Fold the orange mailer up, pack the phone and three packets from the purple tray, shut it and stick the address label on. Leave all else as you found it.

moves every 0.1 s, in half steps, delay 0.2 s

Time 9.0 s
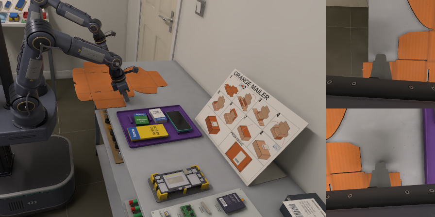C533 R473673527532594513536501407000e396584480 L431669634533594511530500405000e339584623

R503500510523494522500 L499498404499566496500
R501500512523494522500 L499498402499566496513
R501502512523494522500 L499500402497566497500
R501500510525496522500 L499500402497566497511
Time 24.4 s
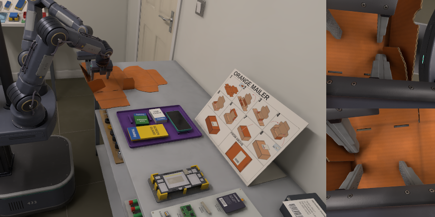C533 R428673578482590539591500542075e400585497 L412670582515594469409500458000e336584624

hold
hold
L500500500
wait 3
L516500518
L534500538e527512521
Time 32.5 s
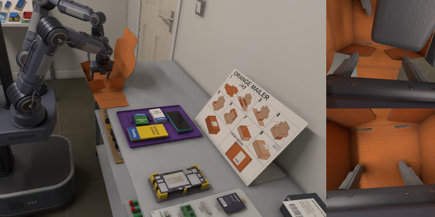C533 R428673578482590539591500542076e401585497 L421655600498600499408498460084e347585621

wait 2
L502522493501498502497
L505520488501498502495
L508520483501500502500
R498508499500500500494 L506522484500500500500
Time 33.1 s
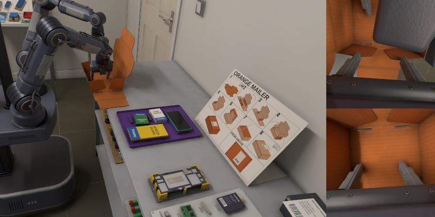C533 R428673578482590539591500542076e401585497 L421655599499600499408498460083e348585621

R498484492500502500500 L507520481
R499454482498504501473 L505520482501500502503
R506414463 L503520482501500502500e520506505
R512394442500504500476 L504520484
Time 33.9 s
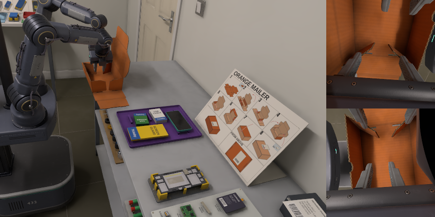C533 R430653567483590540593502537032e392581485 L425656593500600499408500460079e352586620

R526520397505560538500
R527522398505560538494 L496516501
R527522398505560538500
R527520398504558536495
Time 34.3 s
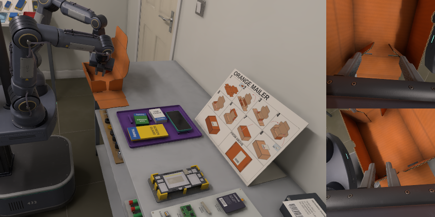C533 R434651549480585549598519508022e384581475 L425656593500600499408499460079e352586620

R528520396505560538500
R529520398504560536497
R530522397505560538500
R530524397504560536495
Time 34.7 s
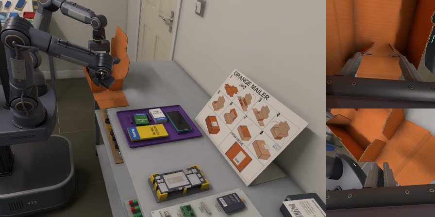C533 R440656525482576562581548465011e381581470 L425656593500600499408500460078e352586620

R528538404504558536500
R521558417503552532500
R507586460502534520500
R492602509500514508500e554516513
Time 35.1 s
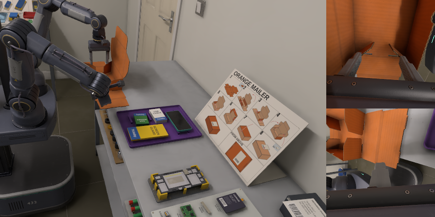C533 R446661504492570571545567440000e383582469 L425656593500600499408500460078e352586620

R479574544
R474528553
R479468542
R486428523
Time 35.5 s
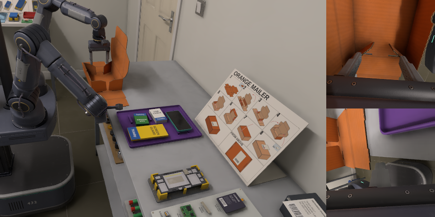C533 R447678501496568573528571436000e393585471 L425656593500600499408500460078e352586620

R488406522
R486408529
R483410540
R478420546
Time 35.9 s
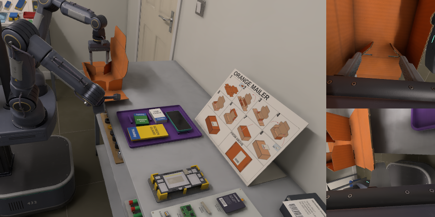C533 R443668508496568573528571435000e382582470 L425657593500600500408500460079e352586620

R477430550
R479450542
R493486512
R508526479
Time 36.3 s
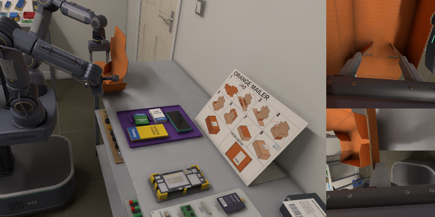C533 R440653516496568573528571435000e370581466 L425657593500600500408500460079e352586620

R523562452
R532580445
R547584455
R561570480
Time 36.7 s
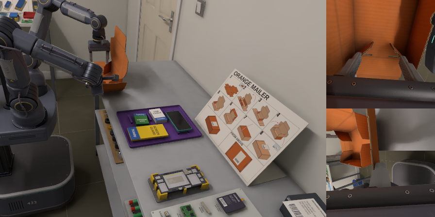C533 R441655515496568573528571435000e373581467 L425657593500600499408500460079e352586620

R582544511
R596518535
R587502541
R566498535
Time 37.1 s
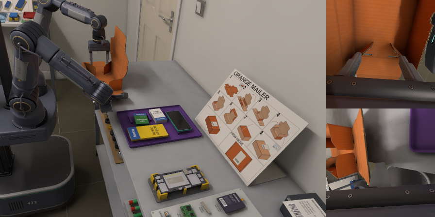C533 R453669510496568573528571436000e392584472 L425657593500600500408500460079e352586620

R535494519
R513496509
hold
hold
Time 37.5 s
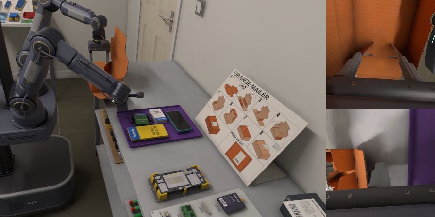C533 R467670516496568573528571435000e403589477 L425657593500600500408500460078e352586620

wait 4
R498498501
hold
hold
R490476515
R482452530
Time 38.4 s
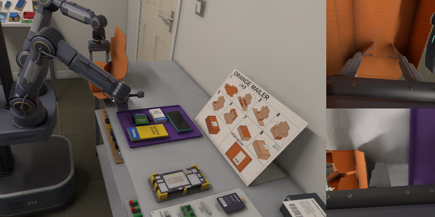C533 R468670516496568573528571435000e403589477 L425657593500600500408500460079e352586620

R477432542
R476428547
R473428552
R471432556
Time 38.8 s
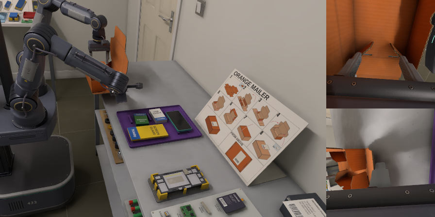C533 R465660522496568573528571435000e398586476 L425657593500600500408500460079e352586620

R472444560
R472456560500500500510
R471470558500500500508
R473484556502500499515
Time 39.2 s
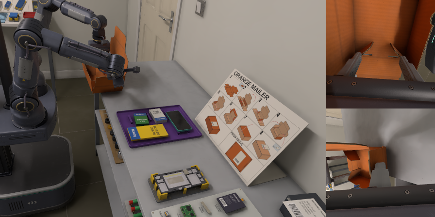C533 R459647534496568573528571435000e390583476 L425657593500600500408500460079e352586620

R474492553502502499500
R477498548501502498530
R479506542502506493500
R482516532504510491529
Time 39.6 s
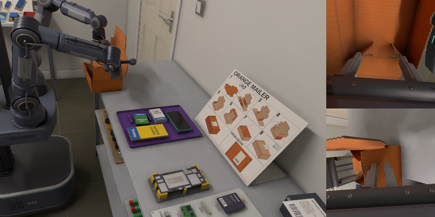C533 R455645544497568573528571435014e387582476 L425657593500600499408500460079e352586620

R484524530500512485500
R486530529492512481519
R485536527486510479500
R486540525483510476506
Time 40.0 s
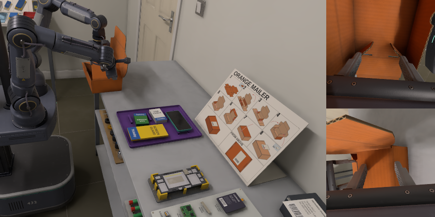C533 R452647551506567574528570434057e383581475 L425657593500600500408500460079e352586620

R489546518478510475500
R491546513476508474495
R495550506471504479500
R498552501468502482484
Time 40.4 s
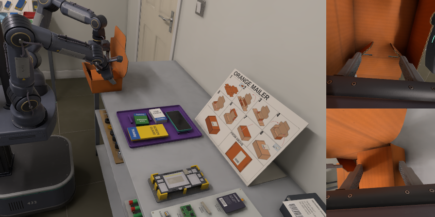C533 R450656556525574562534554423075e380580474 L425657593500600500408500460079e352586620

R503540495466500485500
R504528491466500485474
R504524491464500485500
R502524491467500487490e495494547
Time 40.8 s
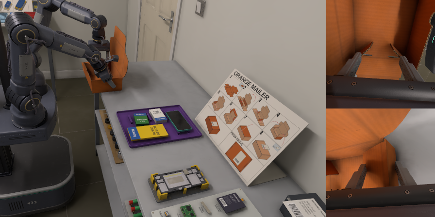C533 R450664555536582544538530413054e381579479 L424657593500600500408500460079e352586620

R507524481469500486485
R510522476474500489500
R507516481484500494490
R506510486491502498468
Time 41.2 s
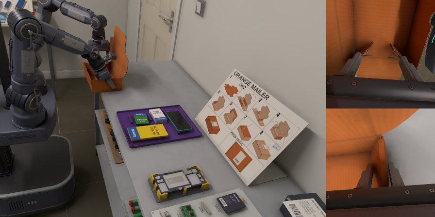C533 R451668552545586525540506409031e380578487 L424657593500600500408500460079e352586620

hold
hold
hold
hold
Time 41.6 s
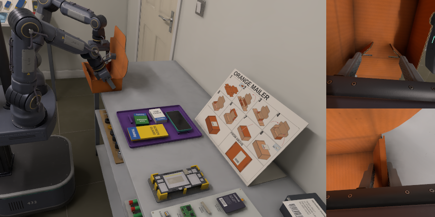C533 R451668552546586523541503409024e380578489 L424657593500600499408500460079e352586620

hold
hold
hold
hold
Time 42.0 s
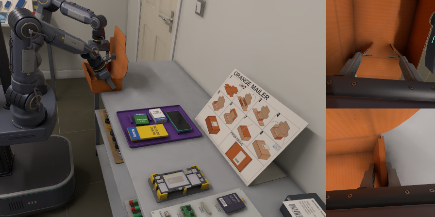C533 R451668552545586523541503409022e380578488 L424657593500600499408500460079e352586620

hold
R505510488
R505508488492502500510
R505506488492502500504
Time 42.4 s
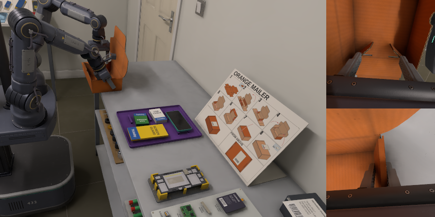C533 R451668552545586523541503409022e380578488 L424657593500600499408500460079e352586620

R503504489493502498517
R503500495
R501494498498500499500
R501494498
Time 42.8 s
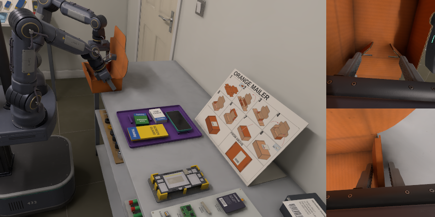C533 R452669551546586521540501408032e380578489 L424657593500600500408500460079e352586620

R499494498498500501482
R499494498
R499494498500500500474
R499494498
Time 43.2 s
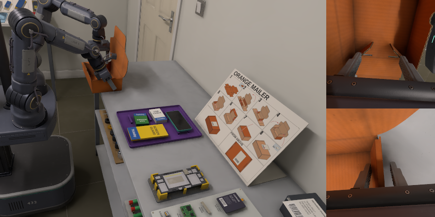C533 R452668551546587520540500408038e380578489 L424657593500600500408500460079e352586620

R500496494499500498480
R501496496
R500498500498500499500
hold
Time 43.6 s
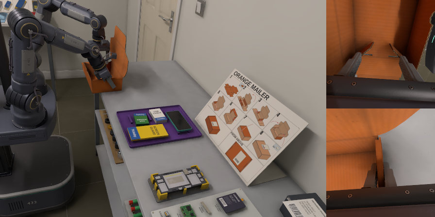C533 R452667550546587521540501408009e380578488 L425657593500600500408500460079e352586620

hold
L496490501
L493468504499496502492
L483454520489482497500
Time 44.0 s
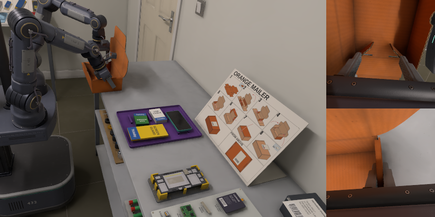C533 R452667550546587520540500408009e380578488 L425657593501600500408500460079e352586620

L469454538479464494481
L461464553472448489500
L458474556469444488490
L457480560468442489500
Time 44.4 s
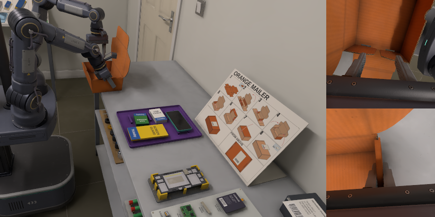C533 R452667551546587520540500408009e380578488 L421649597502600493414498449061e344584621

L458482562466440489489
L465486560466442491500
L470492563467442495490
L478502567465444500500
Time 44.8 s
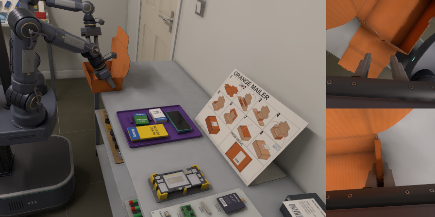C533 R452667551546587520540500408009e380578488 L413645609517595474442488420040e325582619

L485510569461444503489
L493520569459446504500
L497524570458446506491
L499526569459450508500
